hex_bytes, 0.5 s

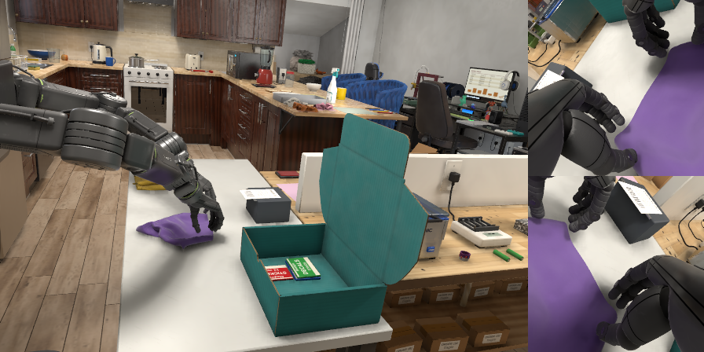R -119 483 981, 1 100 1, 75 -2 66, 26, tips 13 22 104, 18 63 105, 3 60 105, -10 60 102, -23 62 92. L -151 482 1103, 2 100 0, -99 2 15, 28, tips 13 -19 104, 18 -60 106, 4 -60 105, -11 -60 102, -23 -62 91. Base. Camera 1302, 3 31 95, 100 -9 0

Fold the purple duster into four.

8017EF89A800800800A7D8047BD7FF8008008007F380980080080080080080080080B80F8AE800800800A71800800800800800800800800800800800800800800800800800800
